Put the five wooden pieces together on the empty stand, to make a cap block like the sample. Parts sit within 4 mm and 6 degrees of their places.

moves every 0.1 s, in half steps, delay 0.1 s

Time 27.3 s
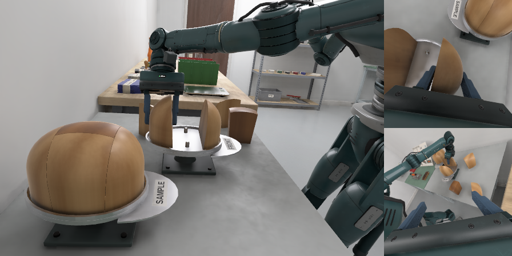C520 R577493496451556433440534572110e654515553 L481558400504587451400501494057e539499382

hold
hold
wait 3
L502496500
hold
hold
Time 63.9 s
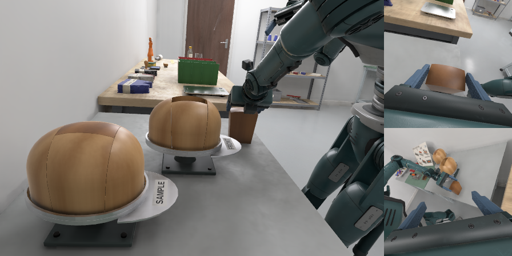C520 R577493496451556433440534572110e654515553 L543559447504558581600501494086e547488338

L500498500500500500490e505508493
L500486500500500500490e509508489
L500470500e509500487
L500446500e508484481
L500428500502500500500e508474481
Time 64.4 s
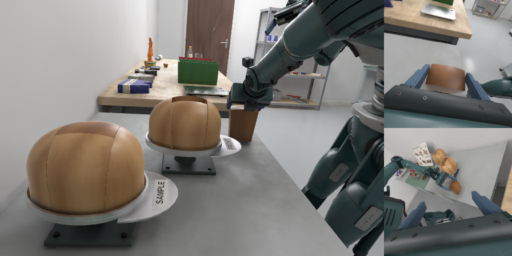C520 R577493496451556433440534572110e654515553 L543556447504558581600501494086e548489336

L500422502e506468483
L502430502e505466485
L502446502
L500462500
L500476500
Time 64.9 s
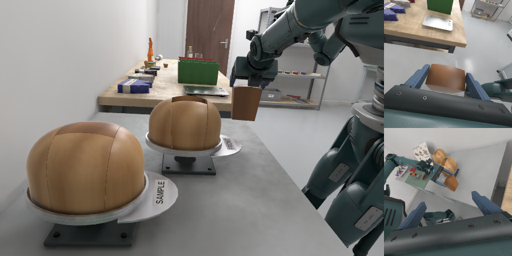C520 R577493496451556433440534572110e654515553 L543538447504558581600501495086e550481331

L500484500
L500490500
L500492500
hold
hold
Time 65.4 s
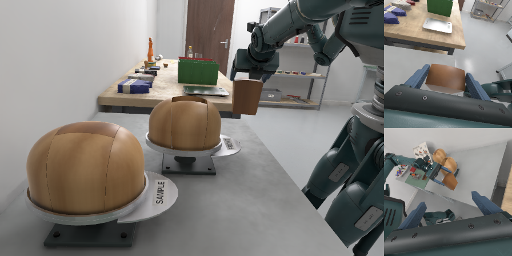C520 R577493496451556433440534572110e654515553 L543534447504558582600501494086e550480331

hold
L489492493
L476482482
L457470468500498500500
L442462459500496502500
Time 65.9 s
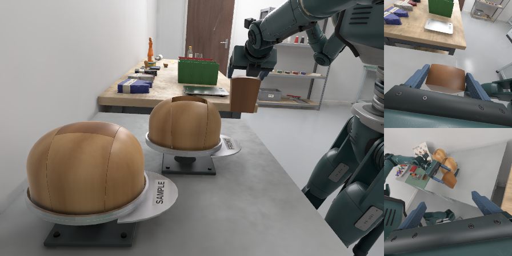C520 R577493496451556433440534572110e654515553 L540531445504558582600500495086e552480329

L433456452500496502500
L429454451500496500500
L427452449500496500500
L429452449500496500500
L429452449502496502500
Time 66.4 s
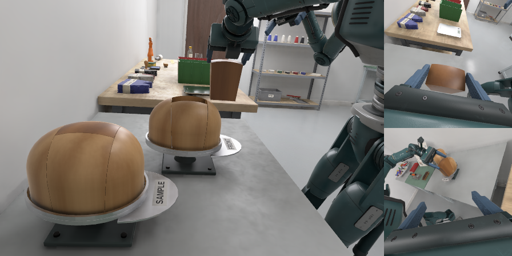C520 R577493496451556433440534572110e654515553 L521519431501558581600501498086e558478322

L427452449502496502500
L428454447500496500500
L432458442500494500500e500484498
L445478435
L461500431500496502500
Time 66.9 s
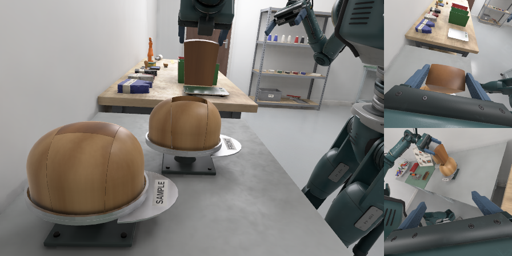C520 R577493496451556433440534572110e654515553 L502507416498558582600501502086e559476320

L478516444
L492522463500496500500
L498520478
L501514488
L501508494
